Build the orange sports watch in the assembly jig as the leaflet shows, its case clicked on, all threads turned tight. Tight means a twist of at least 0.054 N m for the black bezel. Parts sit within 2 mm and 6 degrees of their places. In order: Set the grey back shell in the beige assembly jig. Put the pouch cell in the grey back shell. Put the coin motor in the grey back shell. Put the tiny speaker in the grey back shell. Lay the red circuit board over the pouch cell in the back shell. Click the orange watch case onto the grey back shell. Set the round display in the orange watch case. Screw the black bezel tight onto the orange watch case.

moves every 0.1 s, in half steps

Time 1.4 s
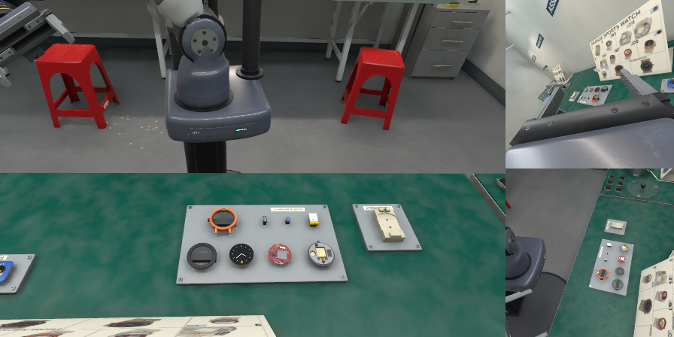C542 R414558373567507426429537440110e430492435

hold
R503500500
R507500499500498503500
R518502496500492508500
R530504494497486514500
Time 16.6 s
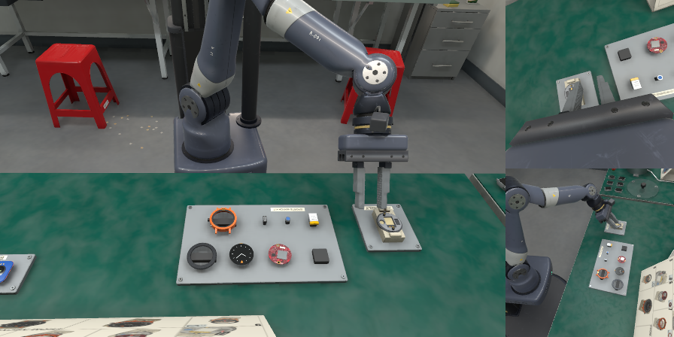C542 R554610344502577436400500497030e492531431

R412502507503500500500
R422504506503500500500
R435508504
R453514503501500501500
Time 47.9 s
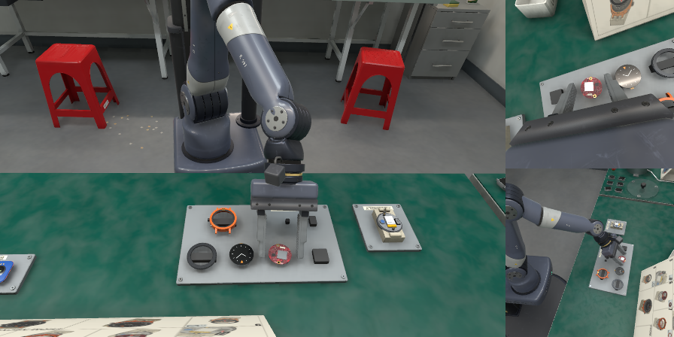C542 R515623326499577436400499501055e482531426

hold
hold
R499500501
hold
hold
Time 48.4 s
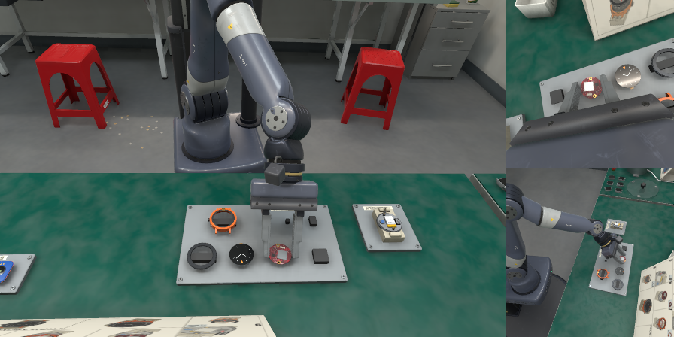C542 R515623326499577436400499501039e482531426

R499500501500500500495
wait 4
R500490500
R500480500
R506466503499498499500
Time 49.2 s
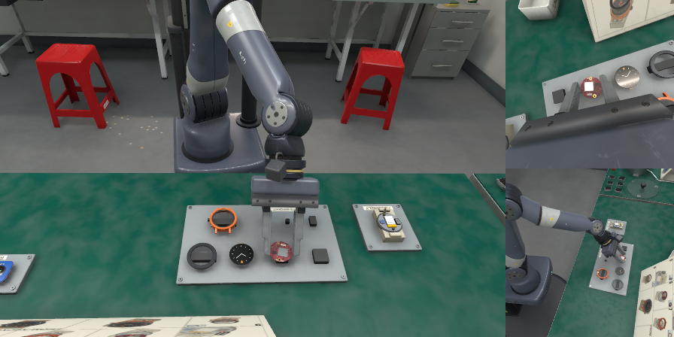C542 R515620326499577436400499501039e481530427

R515460505
R539462512500496500500
R565472521501492501500
R589482529500488500500
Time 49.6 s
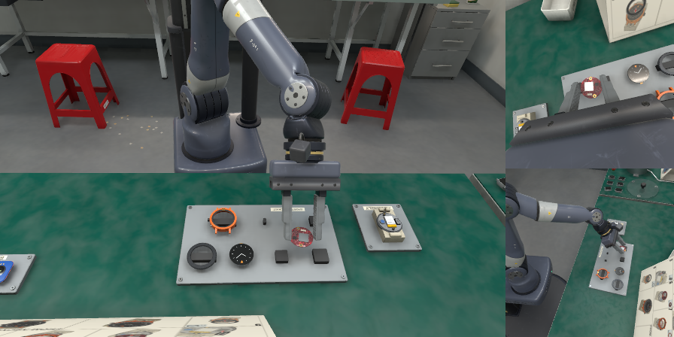C542 R526613329502577436400499496039e482530430

R601492533501486499500
R607496533501484499500
R605498532499484499500
R601500533499484499500
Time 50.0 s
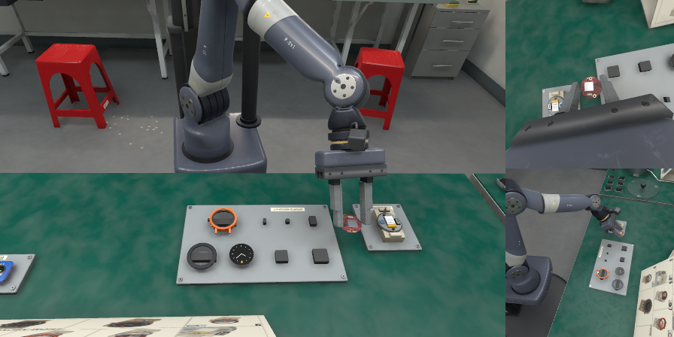C542 R549612337509576436401499485039e488531429

R594500532500486500500
R580504526501488499500
R567508521501490499500
R551512518499494499500
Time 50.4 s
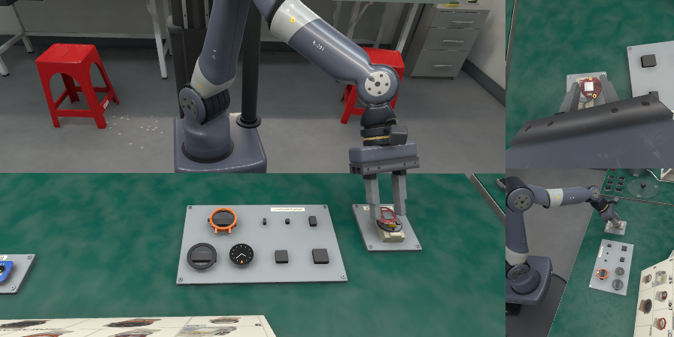C542 R566614342514577438403499477039e496534427

R535516513
R517516506
R504514501501498499500
hold
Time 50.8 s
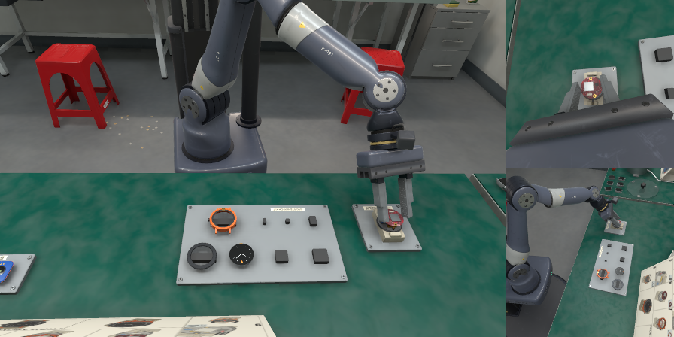C542 R570617343515577438403500476039e500535426

R497500500500500500500
hold
hold
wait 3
R499502501
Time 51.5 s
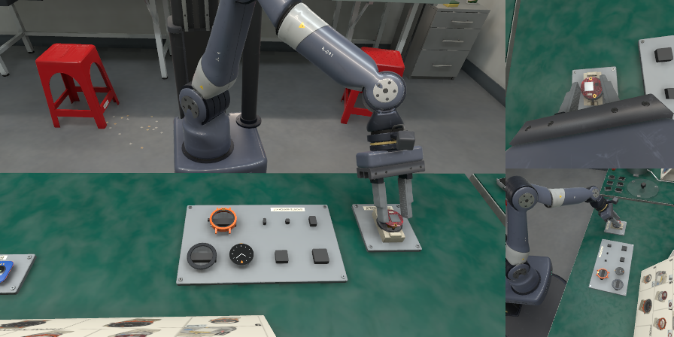C542 R570617343515576437403500476039e500535426

R499504501
R499506501
R497504500
R497502500
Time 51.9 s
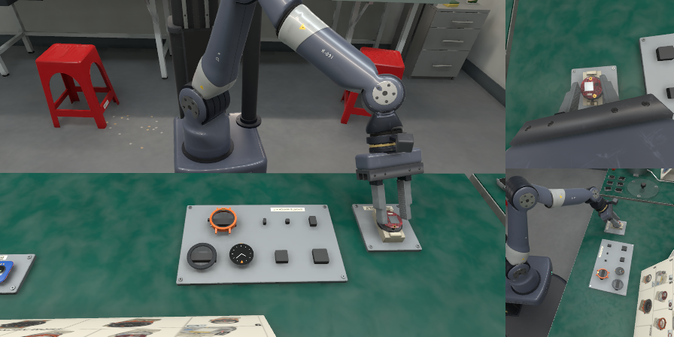C542 R570618343515576437403500476039e500535426

hold
R499502501
hold
R499502501
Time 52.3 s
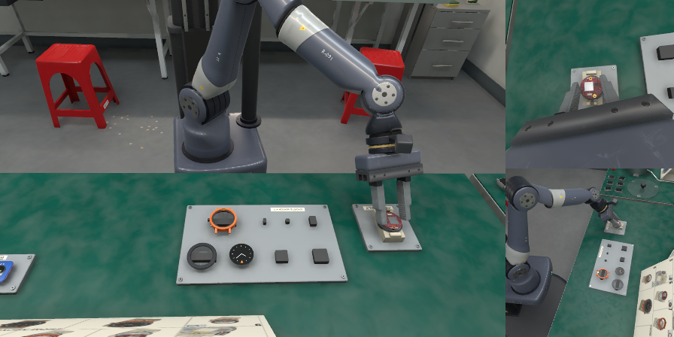C542 R570619343515576437403500476039e500535426

R497502500
hold
hold
R497500500500500500510
hold
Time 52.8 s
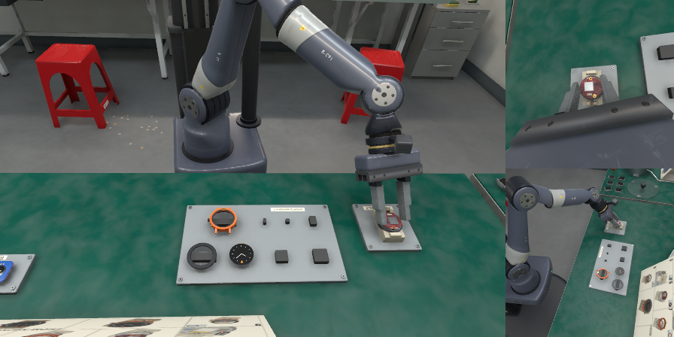C542 R570619343515576437403500476044e500535425

hold
hold
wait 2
R499488501
R497480500500500500520
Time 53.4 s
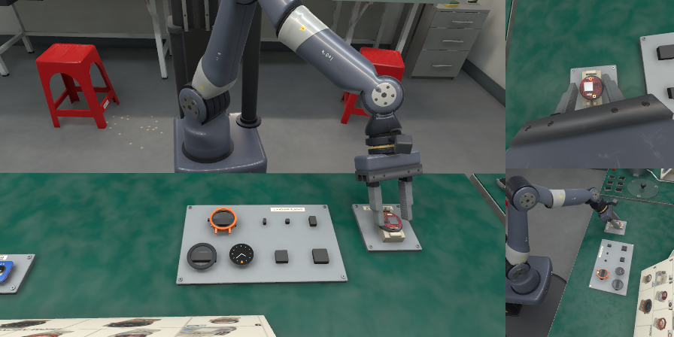C542 R569619343515576437403499476049e500535426

R486470500
R470464501
R443466502500504500500
R419478500503506500500
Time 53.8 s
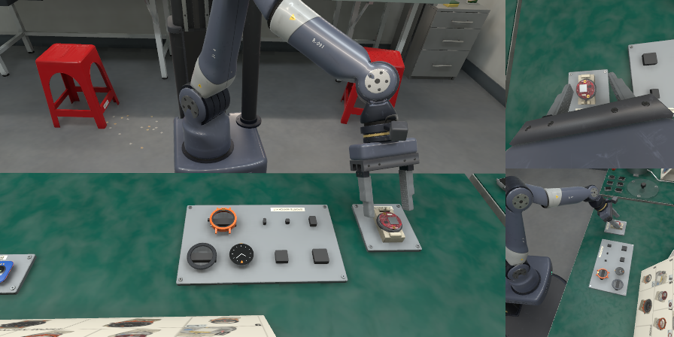C542 R563612343514576437403499477069e494533429

R402488499503508500500
R394494499503510500500
R391498502503510500500
R385500502503510500500
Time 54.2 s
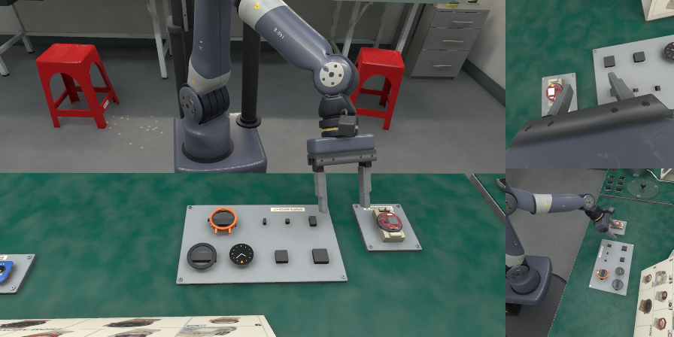C542 R541611343511578438401500483069e482529435

R388500502503510503500
R388500502503510503500
R390500501503510500500
R390500501503510500500
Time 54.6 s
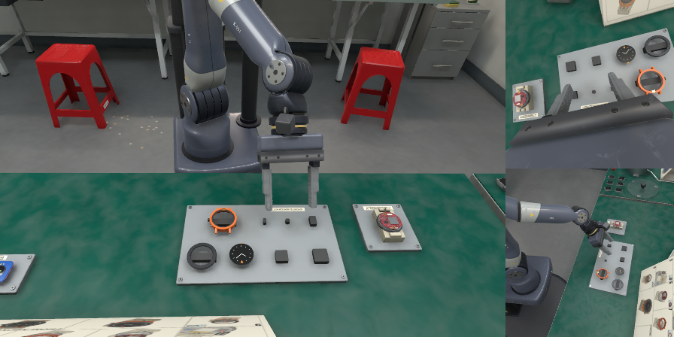C542 R517611343506579439400500490069e473527444

R398500501503510500500
R404500501501510501500
R418504501501508501500
R432510501
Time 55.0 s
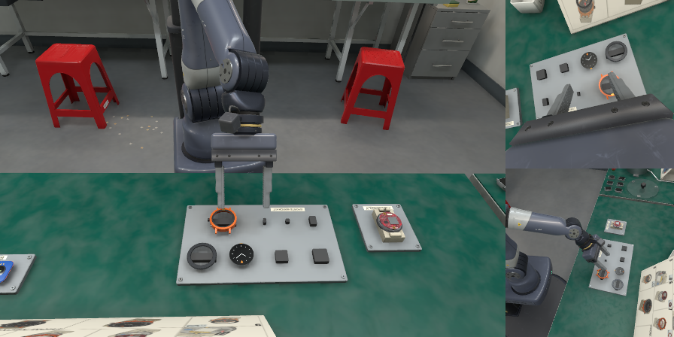C542 R497611344502580440400500497069e469527450

R449514499501502501500
R463518499501502501500
R480518500
R493512501
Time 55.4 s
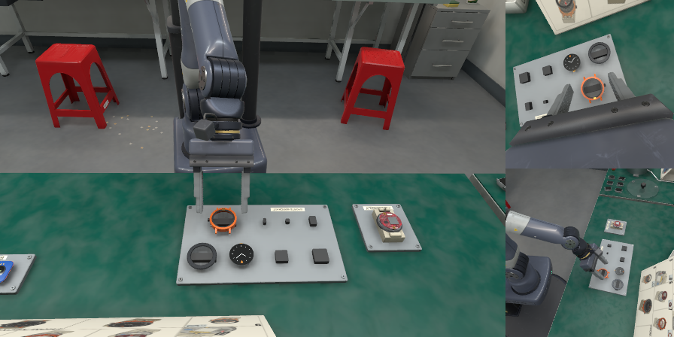C542 R488615343501580440400500498069e469527450

R499506501
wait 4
R500500500
hold
hold
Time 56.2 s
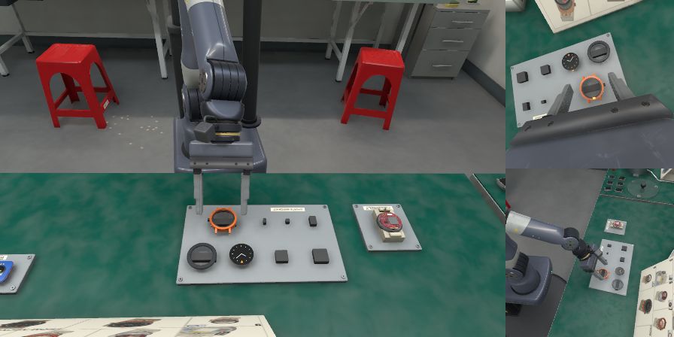C542 R488616344501580440400500498069e469527450

R500500500
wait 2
R499506499
R499516499
R499524499500498500500
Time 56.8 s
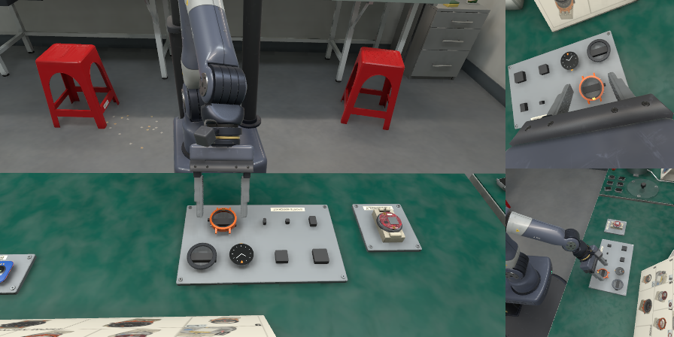C542 R488618343501580440400500498069e469527449

R500526500
R499520501
R499512501
R499506501
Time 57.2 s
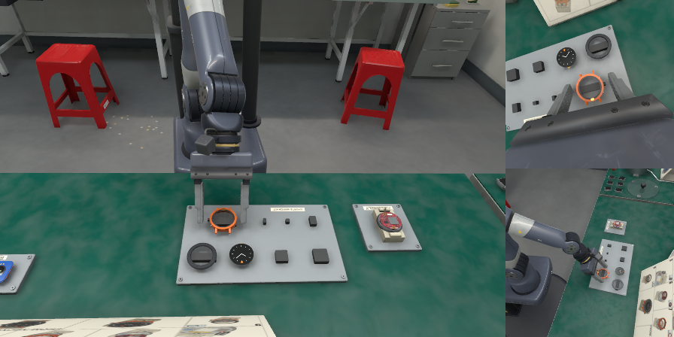C542 R488622343502580440400500497069e470527446

R500502500
hold
R500500500500500500473
hold
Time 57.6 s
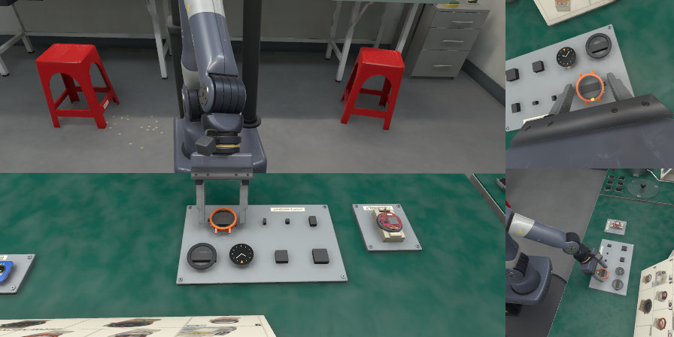C542 R489622343501580440400500497061e470527446

hold
hold
hold
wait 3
R497490500
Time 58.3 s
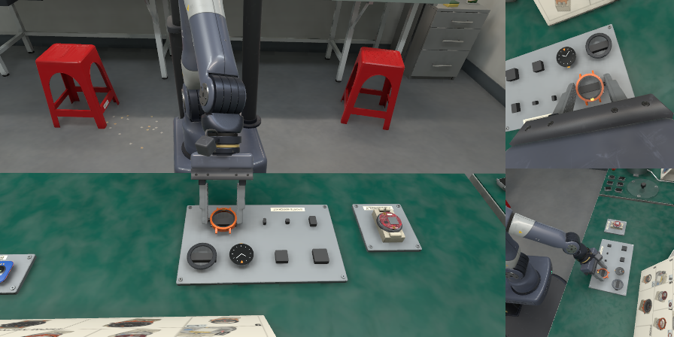C542 R489622343501580440400500497054e470527446

R500480500
R506468500
R517460500
R541462499
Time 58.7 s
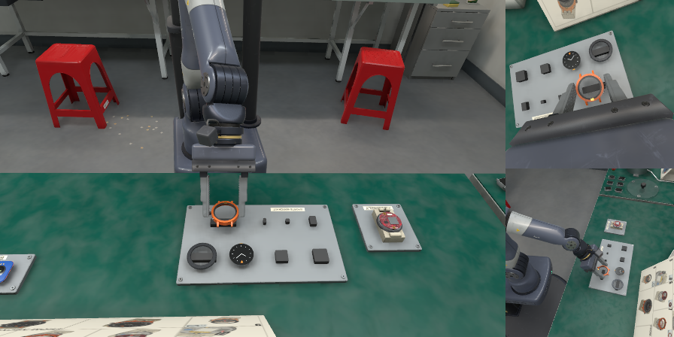C542 R490616343501580440400500497054e469527449

R566472500
R591484499
R603494498
R610498499
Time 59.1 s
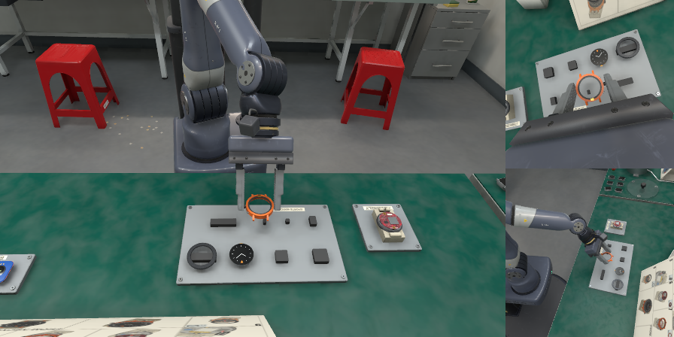C542 R508612343501580440400499497054e472527445

R610500499
R613500499
R612500498
R610500499
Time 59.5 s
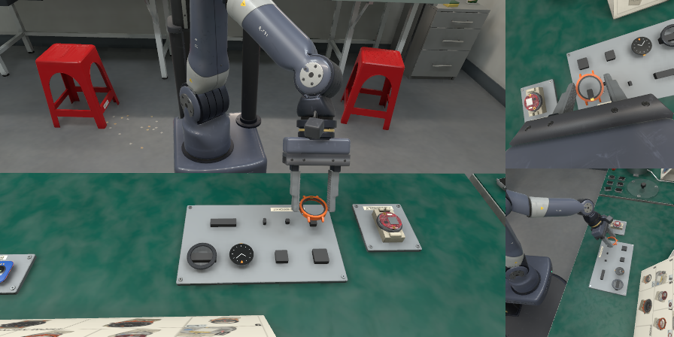C542 R533612343501580441400499497054e481529435

R608500499
R602500499
R595500500
R583504500
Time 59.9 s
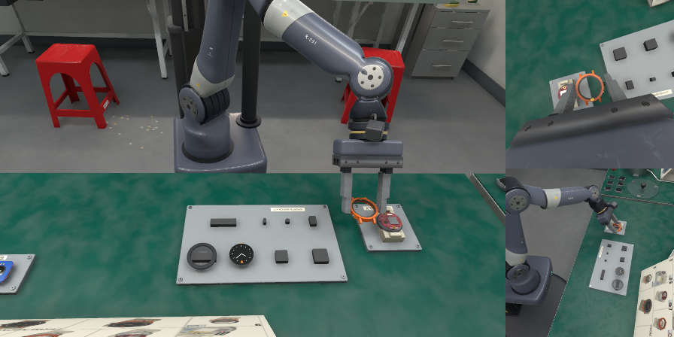C542 R556612343501581441400499497054e495533428

R569508500
R551514498
R535516499
R517516500
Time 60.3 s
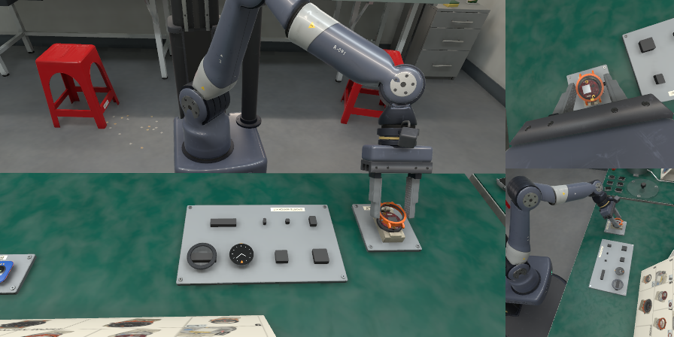C542 R568615343501581441400499497054e503537424

R503512500
R497506500
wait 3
R499498501
R497498503
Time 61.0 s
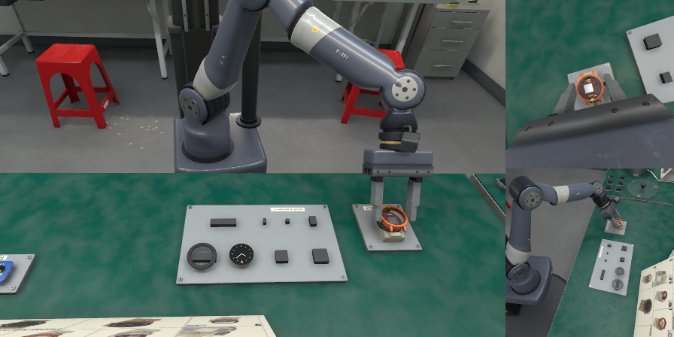C542 R569617343501581441400499497054e504538424

hold
hold
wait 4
R499502501
R499508501
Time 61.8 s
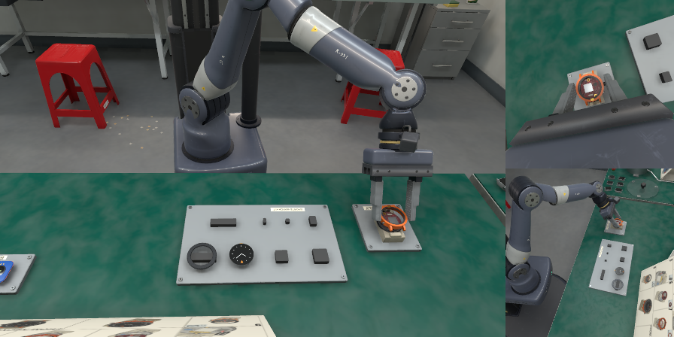C542 R569617343501581441400500497054e504537424

R499510501
R497508500
R497504500
R497502500
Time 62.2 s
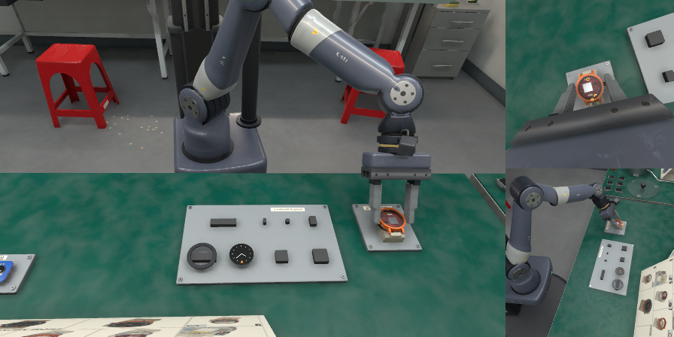C542 R569619343502580441400500497054e505538423

R499502501
R499502501
R499502501
R497502500
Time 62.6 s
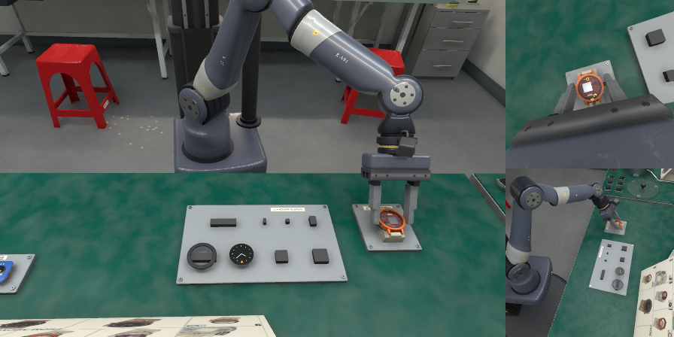C542 R569620343501581441400499497054e505538423

hold
hold
R497504500503500500500
R499508499
R497514497
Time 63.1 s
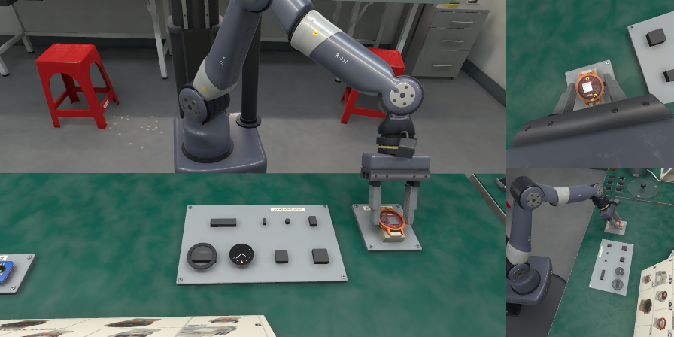C542 R569620343502581441400500497054e505538423

R499518496
R499522496
R497524494
R497524494
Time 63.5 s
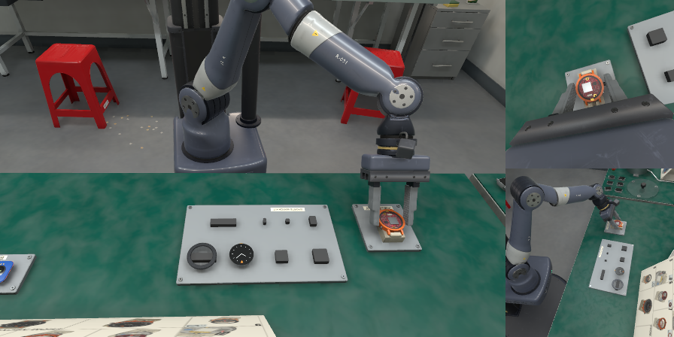C542 R569621343502581441400500497054e505538423

R497524494
hold
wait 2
R497518497
R499512499
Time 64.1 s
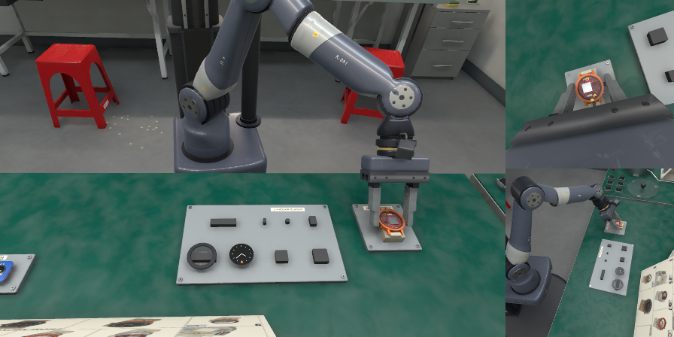C542 R569621343502581441400500497054e506538423

R497508500
R499502501
R497498503
R497496503
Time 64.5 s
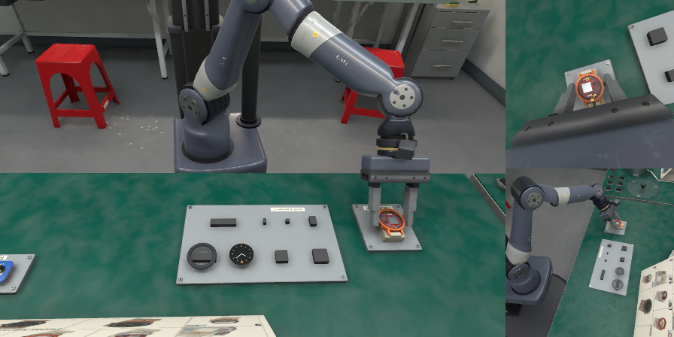C542 R569621343501581441400499497054e505538423

R499494501
R499494501
hold
hold
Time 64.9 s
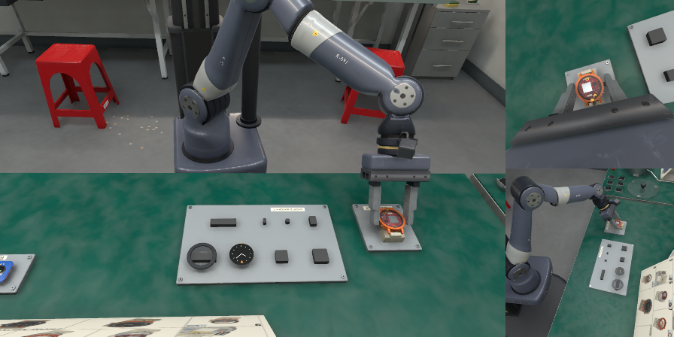C542 R569620343501581442400499497054e505538423

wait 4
R497500500
R499502501501500499500
R499504501
R499502501500500500510
hold
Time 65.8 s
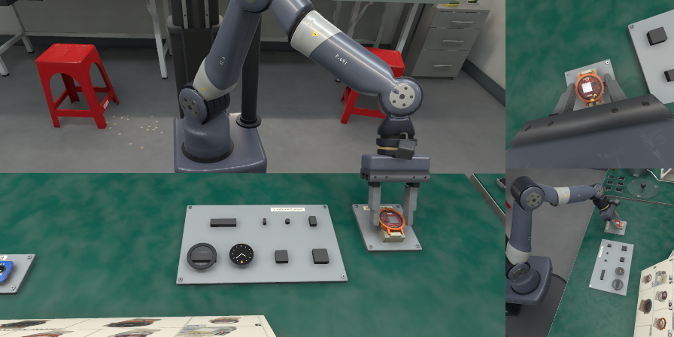C542 R569621343502581442400500497054e505538423

hold
hold
hold
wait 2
R497490500
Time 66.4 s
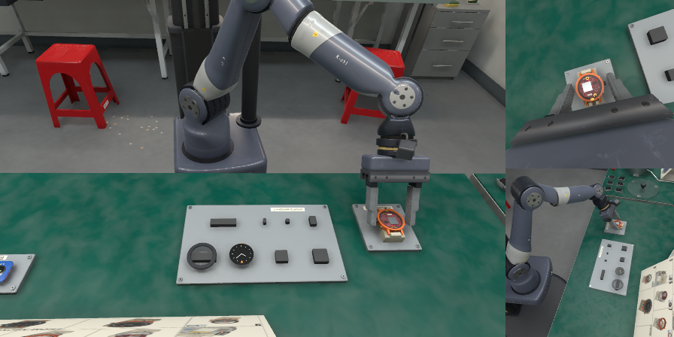C542 R569621343502581442400500497064e505538423

R497480500
R494468500
R487462498500500500493
R468462492
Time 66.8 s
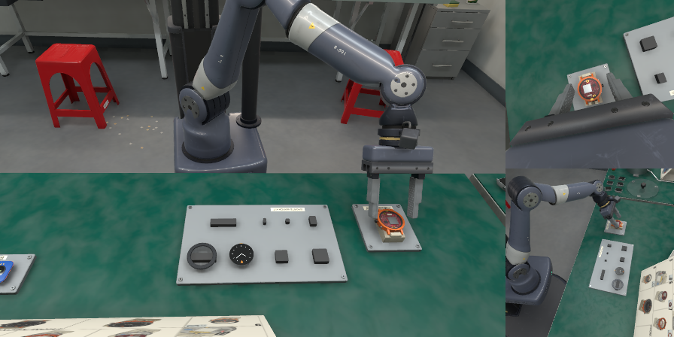C542 R567614343502581442400500497060e503537424

R444472488
R421482481499500499500
R406490477497498500500
R399494475497498500500
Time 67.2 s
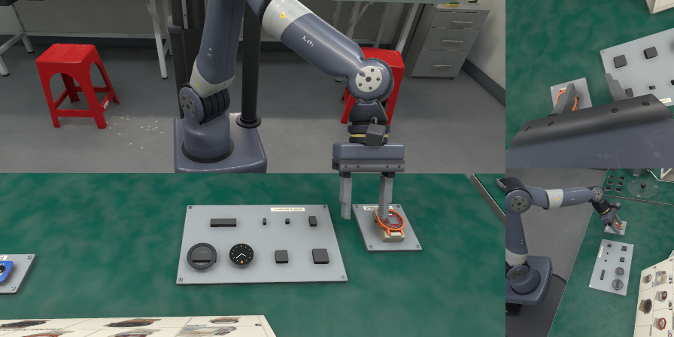C542 R549611338502581441400500496057e493533427

R396496475497500500500
R396498475496500501500
R396498475496500501500
R396498475497500500500
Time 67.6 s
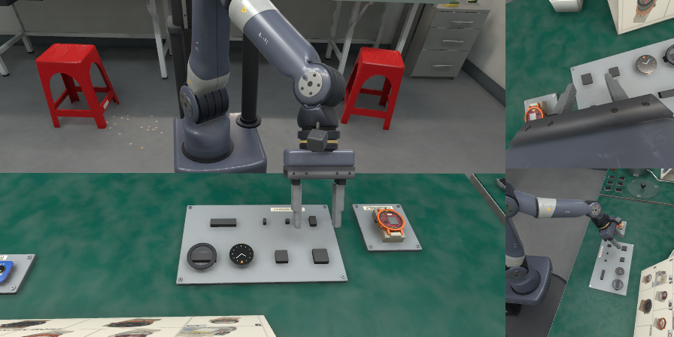C542 R527611333503579439400500496057e482529431

R396500475497500500500
R404500478497498500500
R414500480497498500500
R427504482497500500500
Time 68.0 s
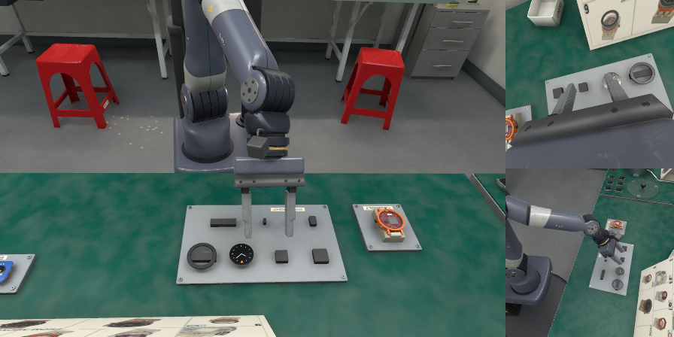C542 R507611328504578437400500494057e476528435

R438508485
R454514489
R466518494499500501500
R483516497
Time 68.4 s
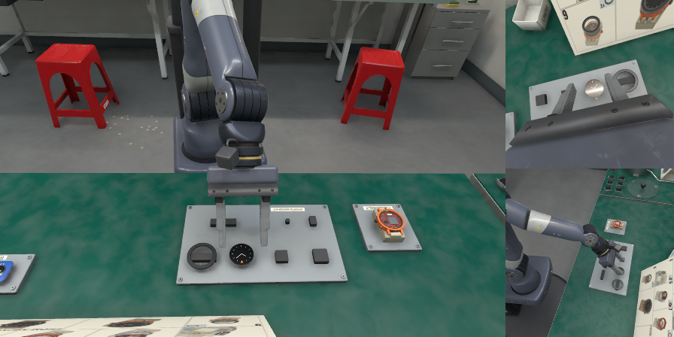C542 R498614325504577437400500494057e474528434

R494512500
hold
hold
hold
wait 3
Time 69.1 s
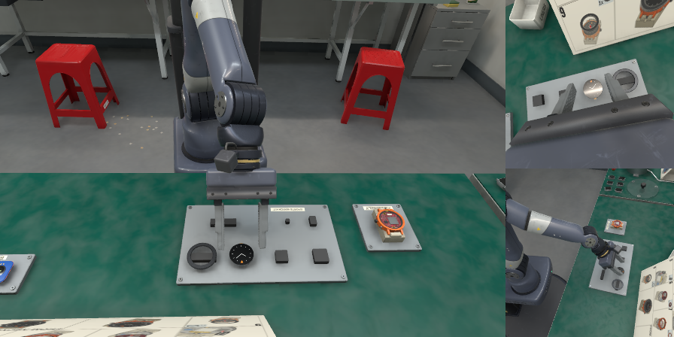C542 R498615325503577437400500494057e474528433

R500508500
R500516500
R499522501500502500500
R497524500
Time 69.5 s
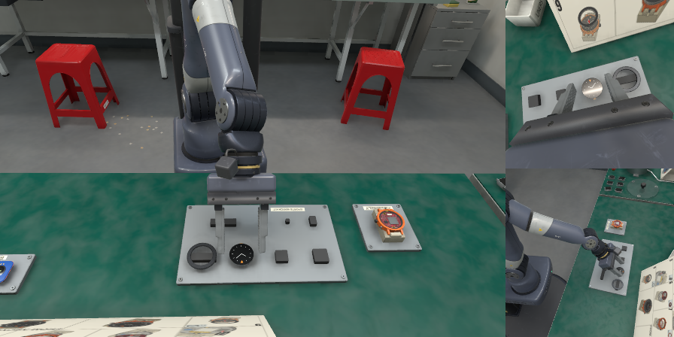C542 R498619325503577437400500495057e475529431

R500520500
R500512500
hold
hold
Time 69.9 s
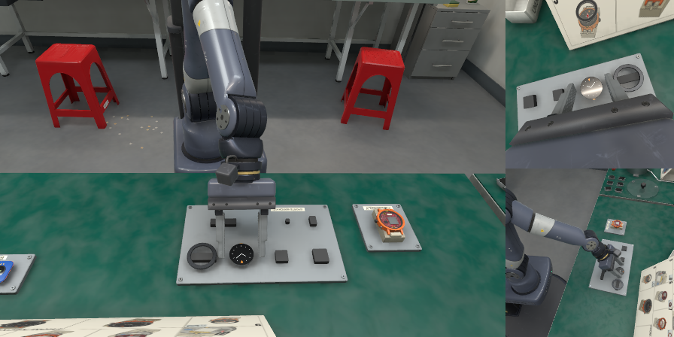C542 R498622325503577436400500495057e475529430

R499500501500500500480
hold
hold
hold
